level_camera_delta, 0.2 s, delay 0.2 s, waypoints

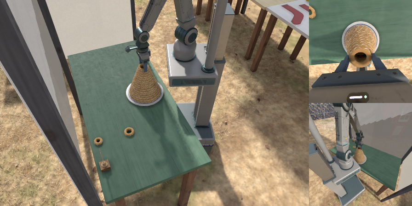R -74 971 1167, 0 100 0, -37 0 93, 67. Base. Camera 1207, 0 75 66, 100 0 0

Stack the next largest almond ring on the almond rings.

R500500500501500500511 B500500500
